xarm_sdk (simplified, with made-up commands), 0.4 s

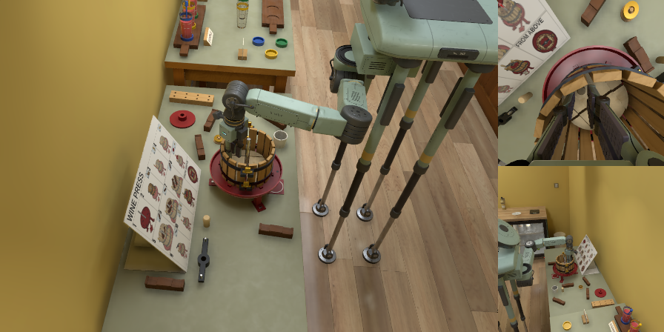R 635 311 167, 0 0 -100, -64 -77 0, 20. Base. Camera 623 1274 1180, -3 -67 -74, -100 -2 6
arm.set_servo_cartesian([635.2, 310.8, 166.6, -179.9, -0.2, -40.0])
arm.set_gripper_position(145)
base.move(0.0, 0.0, 0.0)

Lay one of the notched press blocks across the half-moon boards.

arm.set_servo_cartesian([645.4, 314.8, 239.0, -179.9, -0.3, -37.4])
base.move(0.1, 0.0, 0.0)
